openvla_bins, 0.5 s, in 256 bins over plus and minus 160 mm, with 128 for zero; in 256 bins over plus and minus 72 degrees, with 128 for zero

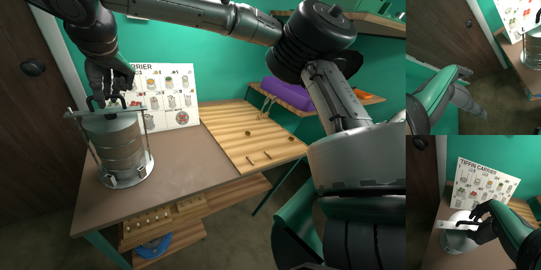R -236 -87 353, -33 78 53, -6 -58 81, 26, tips 14 26 124, 24 67 125, 6 67 125, -10 41 60, -22 40 54. L -427 38 128, -11 77 62, 56 57 -60, 96, tips 15 12 123, 21 -106 124, 4 -106 125, -13 -107 122, -28 -104 102. Base. Head -35 29. Camera 440, 12 -77 -62

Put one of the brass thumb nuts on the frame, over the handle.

133 114 118 128 128 128 72 129 128 128 128 128 128 128 129 128 128 126 132 129 127 132 128 128 128 128 128 128 255 128 128 128 128 128 128 128 128 128 128 128 128 128 128 128 128 128 128 128 128
